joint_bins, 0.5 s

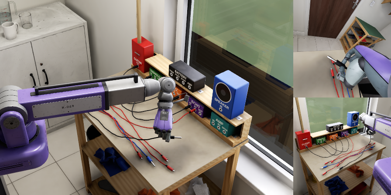R joints 0 88 129 -33 -100 116, 639 -101 955, 8 0 -100, -44 -90 -3, 0, tips 17 37 104, 19 58 104, 7 33 70, -8 29 64, -17 31 57. Torso joints 683. Base. Camera 227 -1182 2053, 22 76 -61, 96 -28 0

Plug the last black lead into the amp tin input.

118 122 151 124 174 83 0 128 128 128 128 128 128 128 128 128 128 128 128 128 128 128 128 128 128 128
